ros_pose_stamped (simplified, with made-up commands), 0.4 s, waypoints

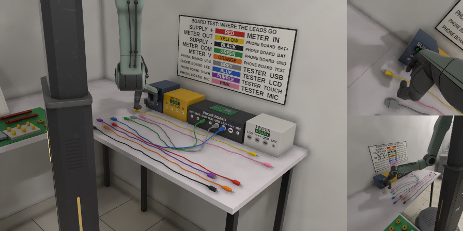R 286 518 31, -5 7 -100, 89 45 -1, 19, tips 22 29 128, 23 82 130, 8 53 90, -13 48 80. Base. Camera -195 -1003 643, 36 85 -38, 93 -38 3
pose: {position: {x: 0.2864, y: 0.5175, z: 0.0308}, orientation: {x: -0.524, y: -0.851, z: -0.020, w: 0.039}}
gripper: {position: 0.0189}
thumb: {thumb_x: 0.0225, thumb_y: 0.0295, thumb_z: 0.1283}
index: {index_x: 0.0229, index_y: 0.0824, index_z: 0.1299}
middle: {middle_x: 0.0079, middle_y: 0.0527, middle_z: 0.0901}
ring: {ring_x: -0.0133, ring_y: 0.0485, ring_z: 0.0803}
base: {forward: 0.0000, left: 0.0000, turn_left: 0.000}

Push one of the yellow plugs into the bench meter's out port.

pose: {position: {x: 0.2795, y: 0.5321, z: 0.0177}, orientation: {x: -0.509, y: -0.860, z: -0.020, w: 0.039}}
gripper: {position: 0.0127}
thumb: {thumb_x: 0.0225, thumb_y: 0.0352, thumb_z: 0.1284}
index: {index_x: 0.0238, index_y: 0.0774, index_z: 0.1307}
middle: {middle_x: 0.0078, middle_y: 0.0534, middle_z: 0.0897}
ring: {ring_x: -0.0133, ring_y: 0.0491, ring_z: 0.0799}
base: {forward: 0.0001, left: 0.0000, turn_left: 0.000}
